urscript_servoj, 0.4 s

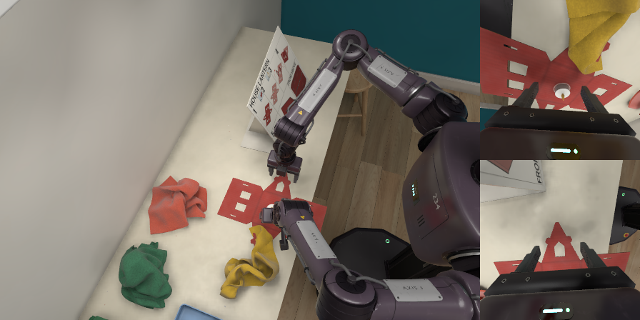R joints 105 42 -123 103 -65 6 75, 469 -210 48, 0 0 -100, -96 27 1, 80. L joints 106 11 -127 94 -35 7 89, 492 -51 44, 12 -32 -94, 99 6 10, 85. Torso joints 718. Base. Camera 505 362 1130, 10 -50 -86, -99 -9 -7
servoj([1.8401, 0.7307, -2.1529, 1.8060, -1.1347, 0.1054, 1.3153]) # right
rq_move(70) # right
servoj([1.8421, 0.1834, -2.2173, 1.6484, -0.6175, 0.1306, 1.5460]) # left
rq_move(58) # left
set_torso([0.718])
set_base([0.000, 0.000, 0.0000])

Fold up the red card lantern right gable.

servoj([1.8204, 0.7090, -2.1882, 1.7834, -1.0907, 0.0865, 1.3140]) # right
servoj([1.8531, -0.0081, -2.2524, 1.4293, -0.8629, 0.3608, 1.2486]) # left
set_torso([0.720])
set_base([0.000, 0.000, 0.0003])
